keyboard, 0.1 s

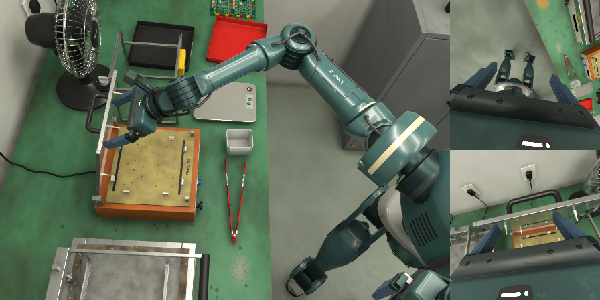R -206 810 517, -80 61 1, 2 2 100, 110. L 330 637 65, 0 100 0, -69 0 73, 110. Camera 1912, 6 87 49, 100 -7 0

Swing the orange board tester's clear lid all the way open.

R> a16 r2 j1
